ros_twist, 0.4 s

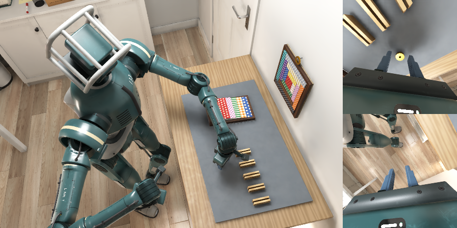R 302 -286 220, -23 18 -96, 97 10 -22, 30. L 520 -4 53, -2 1 -100, -35 -93 0, 45. Base. Camera 597 -540 1237, -27 50 -82, 94 33 -11

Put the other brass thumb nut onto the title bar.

right_twist: {linear: {x: 0.000, y: 0.000, z: 0.000}, angular: {x: 0.00, y: 0.00, z: 0.00}}
right_gripper: {position: 0.030}
left_twist: {linear: {x: 0.001, y: -0.004, z: -0.001}, angular: {x: -0.01, y: 0.00, z: 0.07}}
left_gripper: {position: 0.045}
cmd_vel: {linear: {x: 0.000, y: 0.000}, angular: {z: 0.000}}
